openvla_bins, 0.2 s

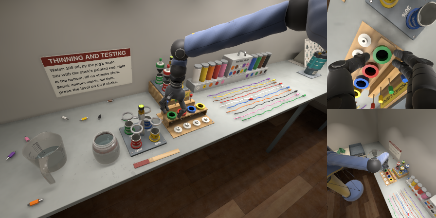R 52 18 933, -7 77 64, -85 -38 37, 62, tips 0 -43 176, 15 41 178, -15 41 178. Base. Camera 695, 7 -77 -63

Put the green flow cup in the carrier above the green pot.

127 133 132 128 128 128 104 128 128 128 128 128 128 128 128 128 128 128 128
